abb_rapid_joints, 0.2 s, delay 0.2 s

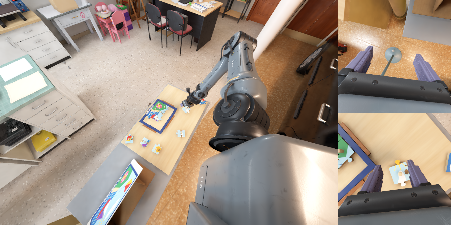R joints 36 93 -110 105 2 -30 -48, 205 -609 84, 29 -32 -90, -73 -68 1, 58. L joints -27 -7 25 138 38 -97 102, 245 422 212, 23 12 -96, -25 -95 -18, 94. Torso joints 647. Base. Head -73 61. Camera 179 -62 902, 14 -46 -88, -96 -29 0
T_ROB_R: MoveAbsJ [36.5,93.4,-109.9,105.0,2.0,-30.5,-48.0], vmax, fine, tool0;
T_ROB_R: g_MoveTo 58.4;
T_ROB_L: MoveAbsJ [-26.6,-7.4,25.4,138.2,38.0,-97.2,101.8], vmax, fine, tool0;
T_ROB_L: g_MoveTo 94.0;
Set_torso [646.8];
Set_base [0.0,0.0,0.0];
Set_head [-73.0,61.4];

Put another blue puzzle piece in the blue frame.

T_ROB_R: MoveAbsJ [29.1,95.5,-116.1,96.8,15.9,-19.8,-49.1], vmax, fine, tool0;
T_ROB_L: MoveAbsJ [-26.7,-7.3,25.3,138.2,38.0,-97.1,101.9], vmax, fine, tool0;
